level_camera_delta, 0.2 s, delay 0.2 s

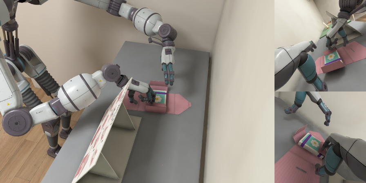R 19 850 800, 18 98 -6, 97 -18 -13, 40, tips 22 17 145, 22 99 146, 8 54 93. L 141 796 926, 0 95 -31, -3 31 95, 119, tips 21 44 131, 30 -159 130, 5 -154 135. Base. Camera 886, -1 69 72, 100 2 0

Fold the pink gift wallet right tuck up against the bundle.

R500506499500500502501t500500500i500502501m500500500 L499521481492511507500t500492509i500508509m500501504 B500500500
